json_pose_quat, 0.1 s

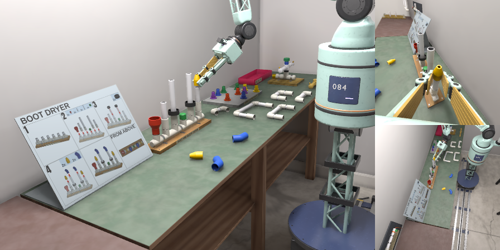R 278 -632 220, 68 -40 -62, -51 -86 0, 29. Base. Camera 1804 311 650, -78 -53 -34, -54 84 -6
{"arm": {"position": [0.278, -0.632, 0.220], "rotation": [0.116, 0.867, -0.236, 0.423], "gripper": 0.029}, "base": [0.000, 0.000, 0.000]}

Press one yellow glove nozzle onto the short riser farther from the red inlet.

{"arm": {"position": [0.278, -0.632, 0.218], "gripper": 0.000}}
